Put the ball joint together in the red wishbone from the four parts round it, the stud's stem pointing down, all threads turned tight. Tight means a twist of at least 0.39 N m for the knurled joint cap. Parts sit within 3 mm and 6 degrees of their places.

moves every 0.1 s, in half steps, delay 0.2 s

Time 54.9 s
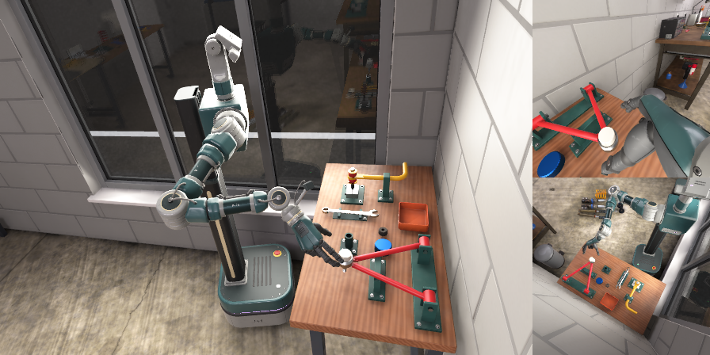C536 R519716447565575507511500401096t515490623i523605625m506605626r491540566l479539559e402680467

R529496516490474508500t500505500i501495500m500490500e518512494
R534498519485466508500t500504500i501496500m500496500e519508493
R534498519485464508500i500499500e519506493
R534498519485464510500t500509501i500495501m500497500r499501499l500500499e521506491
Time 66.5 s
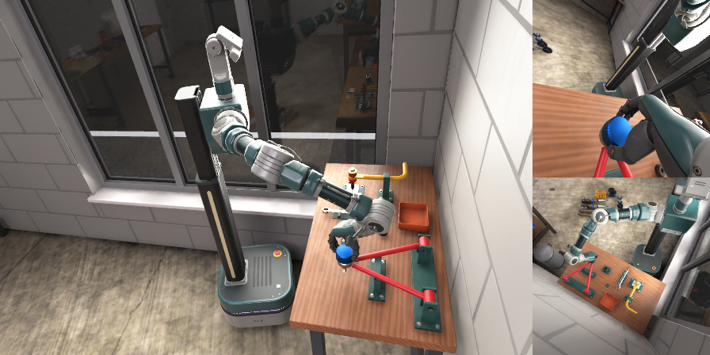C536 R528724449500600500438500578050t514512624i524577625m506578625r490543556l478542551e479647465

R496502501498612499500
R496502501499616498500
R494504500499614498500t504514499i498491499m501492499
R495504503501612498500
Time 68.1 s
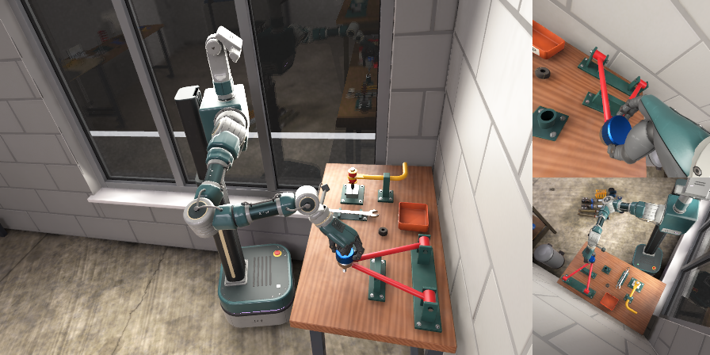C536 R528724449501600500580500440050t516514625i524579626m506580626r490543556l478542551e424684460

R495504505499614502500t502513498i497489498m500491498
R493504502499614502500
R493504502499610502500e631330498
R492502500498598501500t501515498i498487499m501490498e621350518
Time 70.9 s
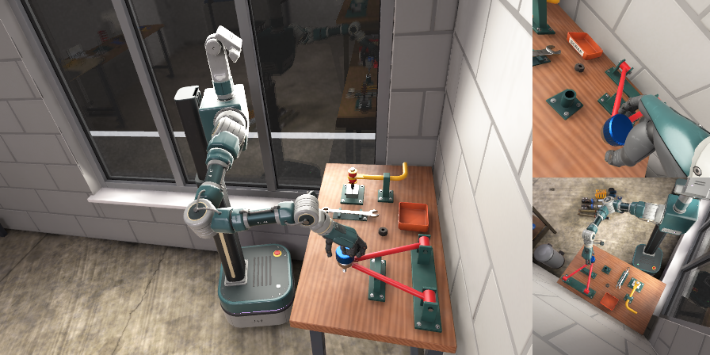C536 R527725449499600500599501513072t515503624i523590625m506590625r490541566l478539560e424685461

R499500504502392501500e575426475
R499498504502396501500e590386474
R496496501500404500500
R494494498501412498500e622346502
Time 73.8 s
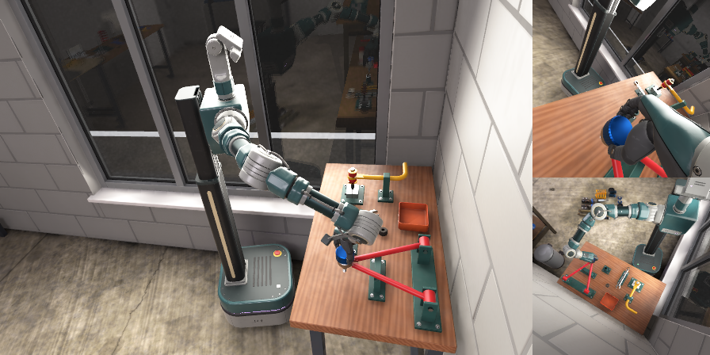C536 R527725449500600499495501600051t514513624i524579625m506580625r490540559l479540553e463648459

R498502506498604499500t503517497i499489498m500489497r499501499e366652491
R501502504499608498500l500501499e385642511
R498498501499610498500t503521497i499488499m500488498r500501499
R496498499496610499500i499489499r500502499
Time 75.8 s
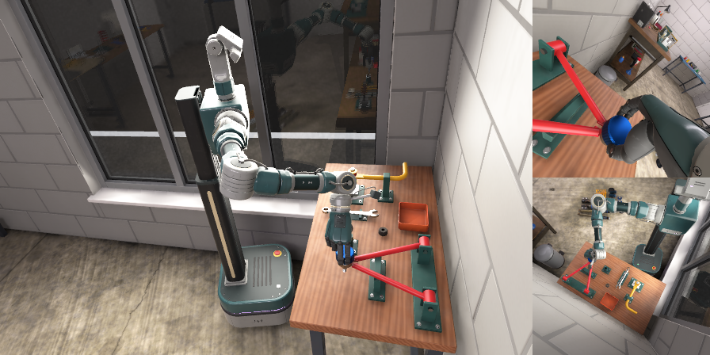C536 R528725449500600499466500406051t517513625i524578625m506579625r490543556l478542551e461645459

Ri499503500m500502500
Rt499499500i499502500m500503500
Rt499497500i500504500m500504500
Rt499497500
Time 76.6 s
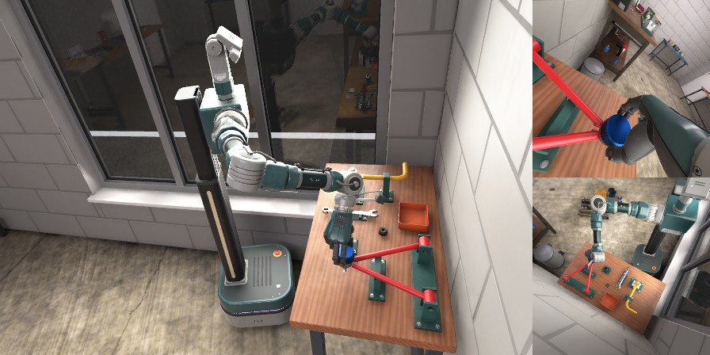C536 R527725449500600500457500410062t516508625i524585626m506585625r490543556l478541551e463645459

Rt499500500r500499507l501498503
R499498502r500499505l501499503
Rr500499503
Rr500500502
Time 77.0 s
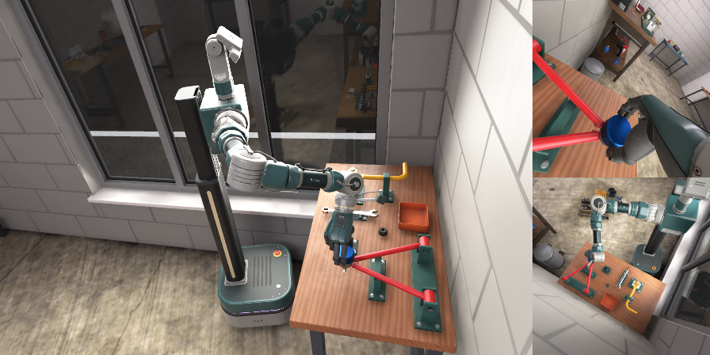C536 R527725449500600500457500409061t516509625i524585626m506585625r490541562l479539556e463644459

R498498501500488500500t500495500i500505500m500506500r500500501l500500501
R498498501500464500500l500500501
R496498501502438501500
R497500503502414501500l500501501
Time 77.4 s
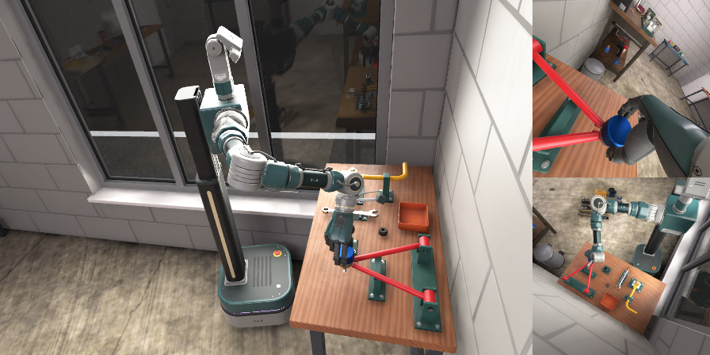C536 R528725449500600500460500408064t515507625i523586626m506586625r490540566l479538558e463645459

R498500506502400501500e377652486
R500502508501394498500e376670508
R496500501498392499500e390636524
R496498501498390499500
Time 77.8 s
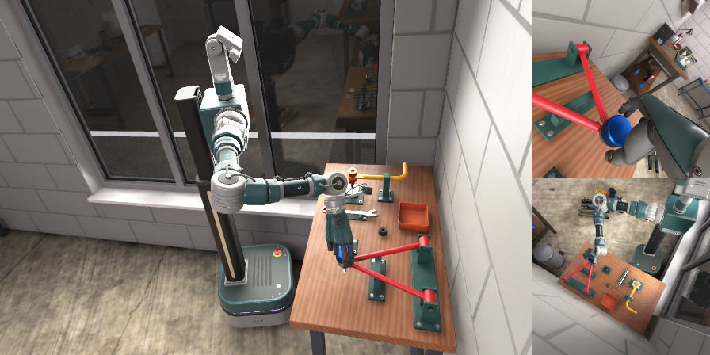C536 R528725449500600501512501401071t515504625i523590626m507591625r490540566l479539559e444663455

R496498499498390499500
R498498499501394498500
R498498499501396498500e471506509
R500498500501398498500
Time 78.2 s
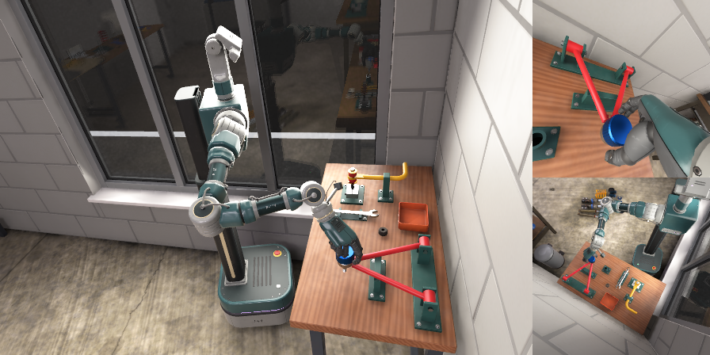C536 R528725449499600500576501435072t515504625i523590626m507591625r490540566l479539559e426684460

R499500502500400500500
R499500502500398500500
R499498502500394500500
R499498502502390501500
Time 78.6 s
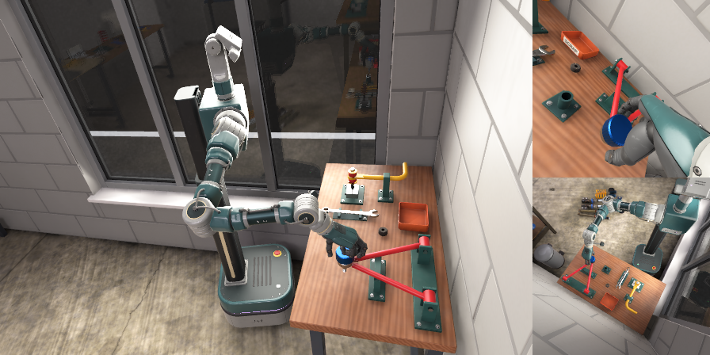C536 R528726449500600500600500508072t515504625i523590626m507591625r490540566l479539559e425683460

R499498504502388501500e588414474
R497498503502390501500
R494496500500398500500e624338492
R495492497501406498500m500499500
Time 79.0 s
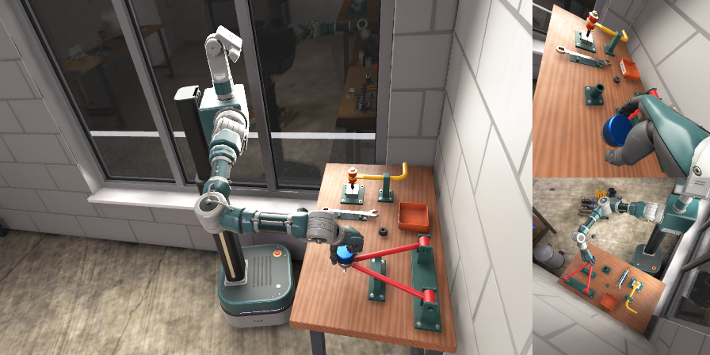C536 R528726449499600500567500574072t515504625i523590626m507591625r490540566l479539560e441668455

R497496503501402498500t500501500i500499500
R500496506502392499500t500510500i500495500m500495499r500500498l500500499
R500498508502384501500t500502500i500497500m500497500r499500500l501500500
R498500506502384501500t500501500i500499500m500499500r500500501
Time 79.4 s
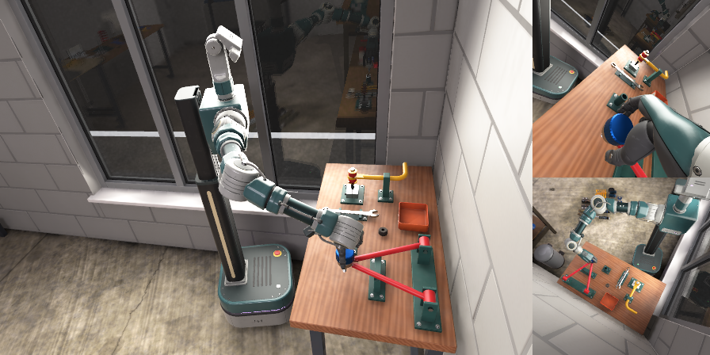C536 R527725448500600499515501599071t515504625i523590626m506590625r490540566l479539560e460648458

R497498505501400502500t500511499i500494500m500493500r500500499l500500499
R495498503501424502500t500502500i500497500m500496500r501500500l500500501
R495498503500454500500t500507500i500495500m500495500r500500499l500500499
R495498503t499497500i500501500m500501500r500500501l500500501
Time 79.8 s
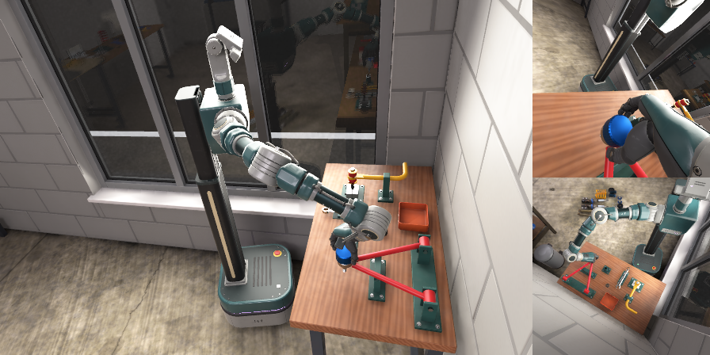C536 R528726449500600500442500582060t515510625i523585626m506586625r490540566l479539559e480646466

Ri500501500
Ri500499500m500499500
Ri500495500m500495500
R497498503500500500500
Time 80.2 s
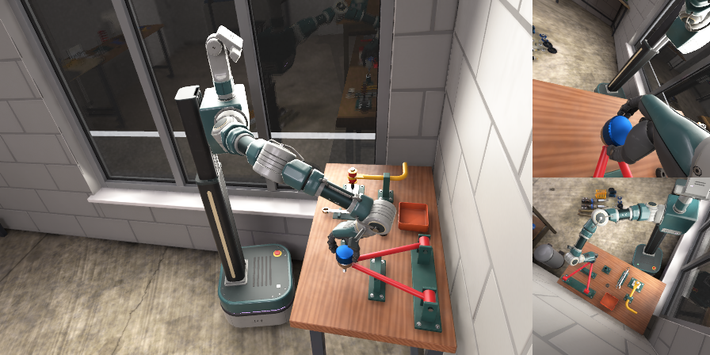C536 R528725449500600500427500568058t515510625i523583626m506583625r490540566l479539560e482646467

Rt500503500i500499500m500499500
Rt501520498i499493499m500492498r500500498l500500498
Rt502535492i499485497m499485496r500500497l501500497
Rt503539489i499481496m499481494r500500497
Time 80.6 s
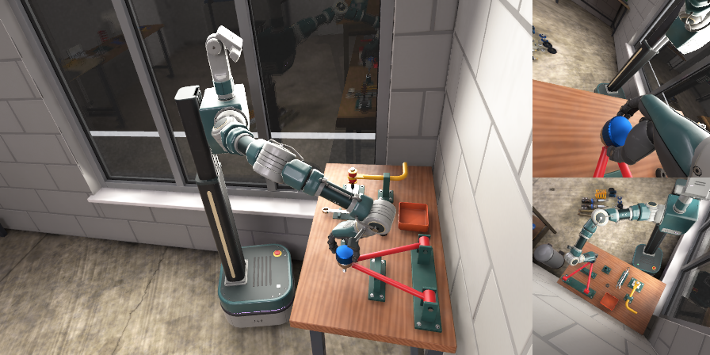C536 R528725449500600500427500568054t515511625i523580626m506580625r490540566l479539560e482646467

R497498503500516500500t503534491i499484497m500483495r500500497l501501497
R497498503498540499500t503531493m500484496r500500497
R497498503498570499500t502525495i498487498m500487497r500500497l500500498
R497498503498594499500t502519497i498490499m500490498r500500497l500500498e449508474
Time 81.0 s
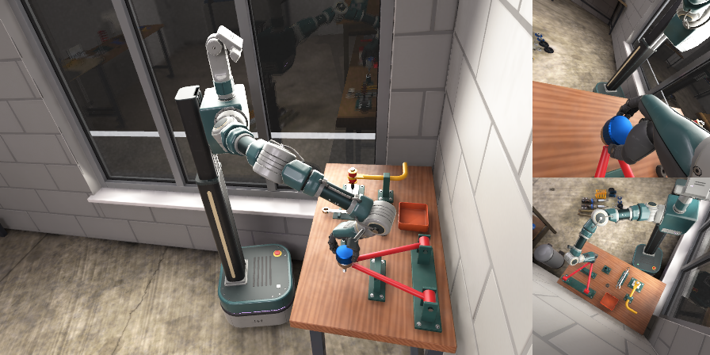C536 R528726449500600500435500576049t515514624i524578625m506579625r490540561l479540556e481646466

R498498501501610498500t501513498i499493499m500492499l500500498
R496498501499614498500t501509499i499495499m500494499r500501497l500501498
R496500501498612499500t501508499m500494499l500501498e368542460
R495500503498610499500t502509499i499493499m499492498
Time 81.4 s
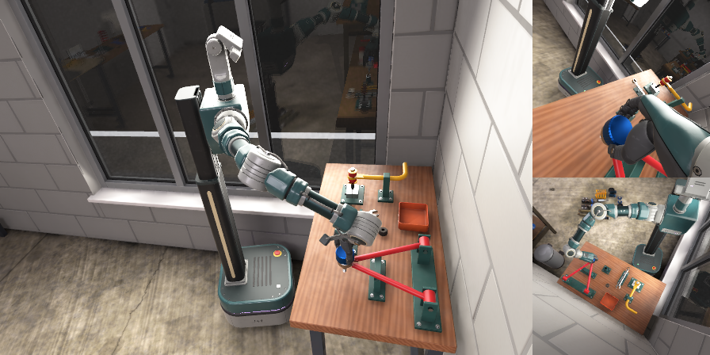C536 R528725449500600500490500599051t515514624i524579625m507580625r491540559l479540553e471647462

R497500503498610499500t502516498i499490499m499489498r499501499l500501499e353638483
R501500504499610498500t503519498i499488499m500487498
R498498499496612499500t503522497r499502499
R498498501496612499500i498489499e413570522
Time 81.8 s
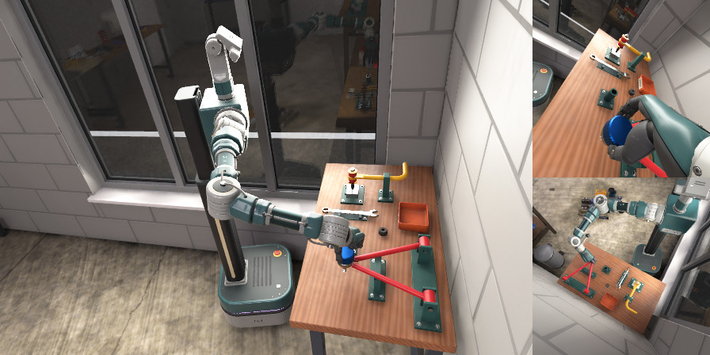C536 R528726449499600501568500574050t515513624i524578625m506579625r490541557l478542551e438670456

R498498501498610499500t502519497i498490499
R496498501498606499500t501518498m499490498e452554524
R498500501498604499500t501516498i499490499e475558522
R498500501498604499500t501515498
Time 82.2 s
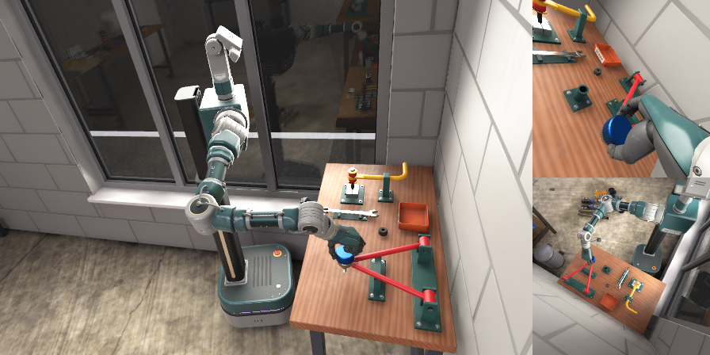C536 R528726449500600500600500508050t516514625i524579625m506580625r490543556l478542551e424682460

R498498501500604500500i499491499m500490498
R498498501500606500500t500514498
R498500501499608502500
R497500503499610502500
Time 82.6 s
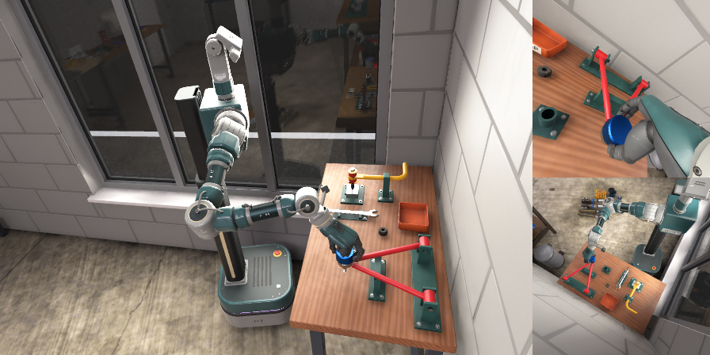C536 R528726449500600501581500441051t516514625i524579626m506580625r490543556l478542551e425687461

R497500503499608502500m500491498e589406468
R495498503498596501500m500490498
R492498500498580501500
R492498498499570502500e595344503
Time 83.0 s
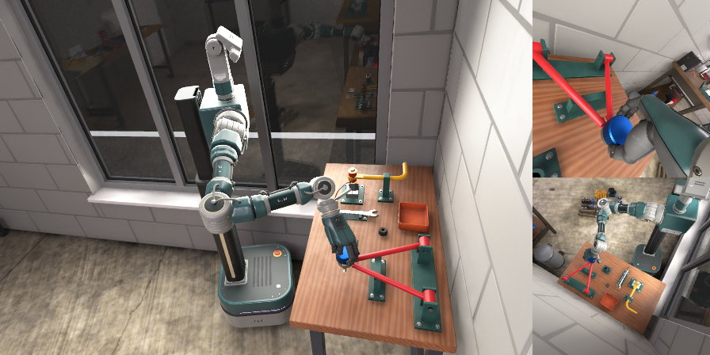C536 R528726449501600500522500403051t515514624i524579626m506580625r490543556l478542551e440671456

R492498498502568501500t501515498i498490499e592374519
R495498503502568501500e590416526
R495498503500560500500t500509499i499496499m500496499
R497498503499540502500t499500500i501500500m500501500
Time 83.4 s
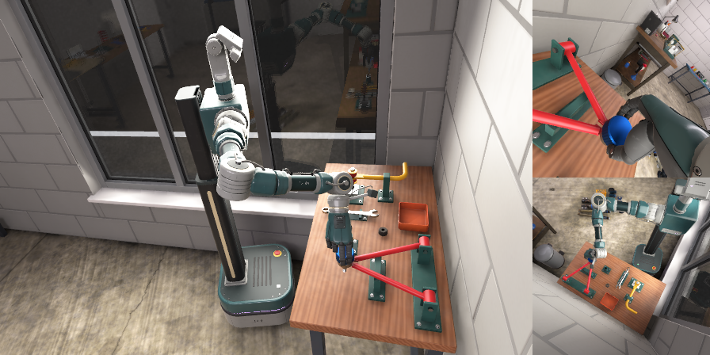C536 R528726448501600499481500402051t517512624i524578626m507578625r490543556l478542551e454649457

R497498505502520501500t500499500i500501500
R497498503502508501500t500499500i500502500m500501500
Rt500498500i499502500m500502500
Rt500498500i500503500m500503500
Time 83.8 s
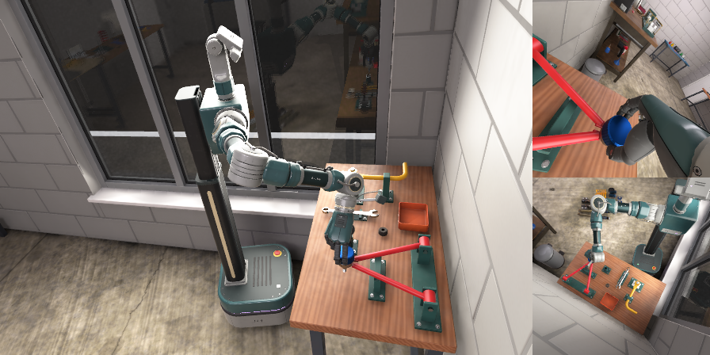C536 R528726449500600500458500409055t517510624i525580626m507580626r490543556l478542551e464642460

Rt499497500i500505500m500505500r500499502l501498502
R498498501500496500500t499498500r500498506l500499503
R498498501500474500500t499494500i499507500m500507500r500500505l500498506
R498498501500450500500t499496500r500499503
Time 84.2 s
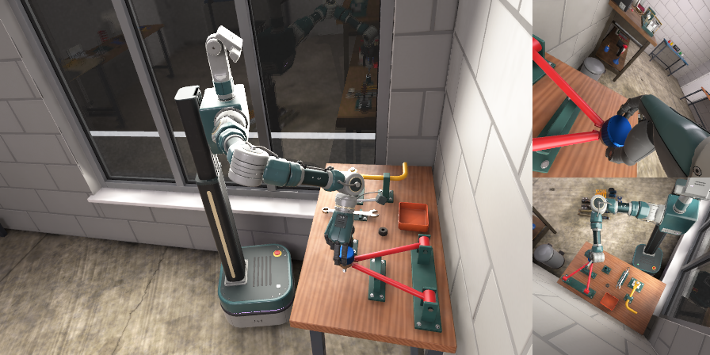C536 R528726449500600500458500409062t516507624i524585626m507585625r490541559l478540553e465641460

R495498503501434498500r500500502l500500503e418568472
R497498503501428498500r500500502l501500502
R498500506502424499500r500500502
R502502507502414501500r500500502e394680509
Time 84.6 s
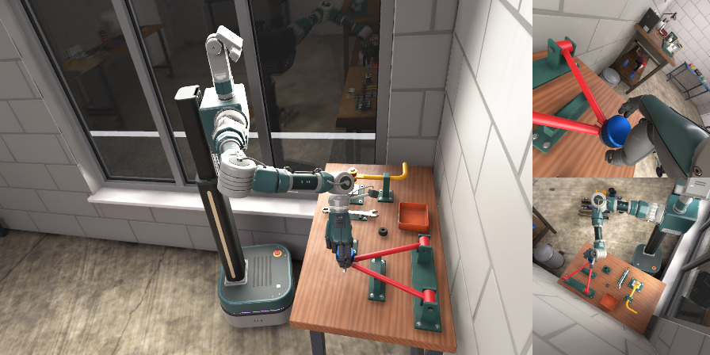C536 R527725449500600500497500400071t515504624i524590626m507590625r490541563l478540558e450653456

R499502504500404500500r500500502l500500501
R496498499498396499500
R496498499498394499500r500499501e422566529
R496498501498394499500r500499501
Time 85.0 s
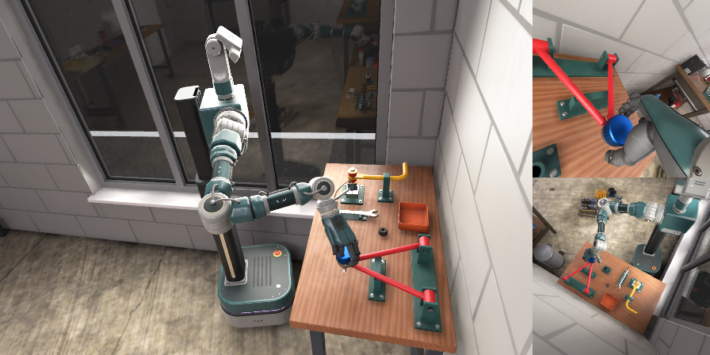C536 R528726449499600501549501413071t515503624i523590626m507590625r490541565l478539559e435678457

R498500501501396498500
R498498501501398498500
R500498500501398498500
R499498502500398500500
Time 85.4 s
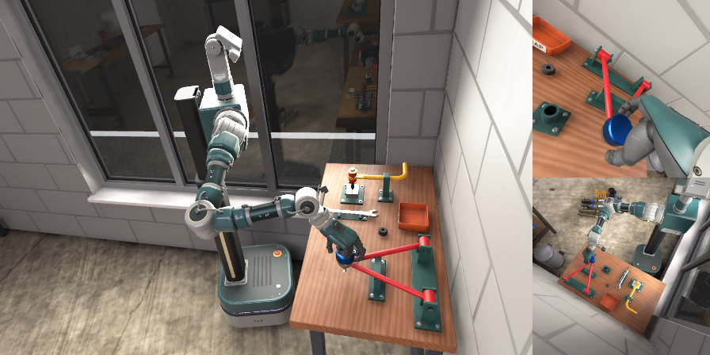C536 R527726449500600500595500467071t515503624i523590626m507590625r490540566l478539560e423688462

R499500502500396500500
R499500502500392500500
R499498502502396501500e575438475
R499496504502402501500e581410474
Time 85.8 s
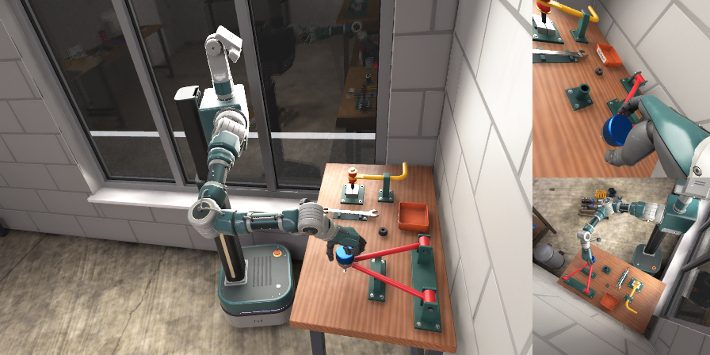C536 R527726449500600500593500536071t515503624i523590626m507590625r490540566l478539560e426685460

R495496503500410500500e589364476
R494496500500414500500e607336494
R494494498500418500500
R499498504502412499500t500501500m500499500
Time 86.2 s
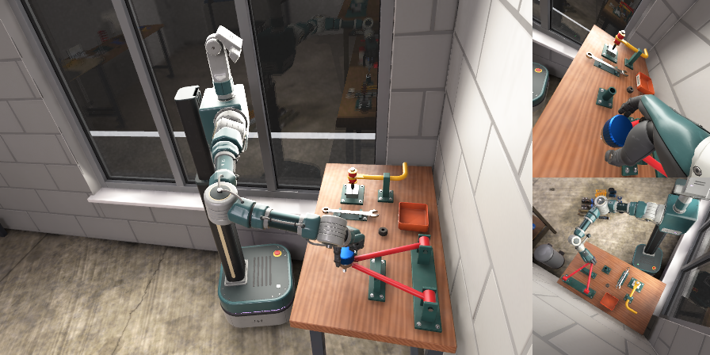C536 R527726448499600499545501589071t515503624i523590626m507590625r490540566l478539560e447659455

R500496506502398499500t500507500i500497500m500496499r500500499l501500499
R500498508502388501500t500502500i500499500m500498500r501500500l501500500
R500498508502384501500t500503500i500496500m500497500r500500501
R497498505502396501500t500510500i500495500m500495500r500500499l500500499
